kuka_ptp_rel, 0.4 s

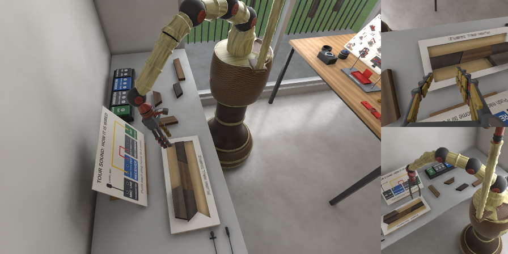R joints -36 58 12 61 25 62 30, 542 499 111, -38 19 -91, 19 97 13, 64. Torso joints 307. Base. Camera 528 1132 960, -11 -63 -77, -99 16 0

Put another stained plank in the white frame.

PTP_REL {A1 1.74, A2 -5.57, A3 3.09, A4 5.93, A5 -6.09, A6 -4.56, A7 -14.98}
